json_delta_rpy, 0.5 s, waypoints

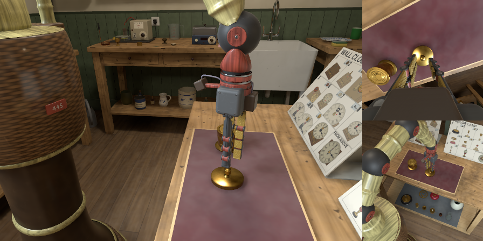R 652 122 887, 0 0 -100, 1 -100 0, 35. Camera 797 -368 1223, -44 78 -44, 87 48 -2

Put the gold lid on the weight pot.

{"arm": {"position": {"x": -0.2, "y": 1.0, "z": -37.6}, "rotation": {"roll": -0.1, "pitch": 0.2, "yaw": 0.0}}}
